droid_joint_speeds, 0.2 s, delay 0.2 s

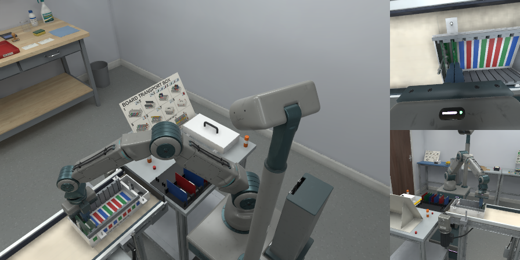R joints -43 41 5 77 -4 61 48, 479 437 129, 0 0 -100, 1 -100 0, 1. Torso joints 562. Base. Camera -246 622 1090, 51 -57 -65, -75 -67 -1

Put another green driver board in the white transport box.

[0.00, 0.01, 0.00, -0.01, 0.00, 0.01, 0.00, 0.89, 0.000, 0.000, 0.000, 0.00]
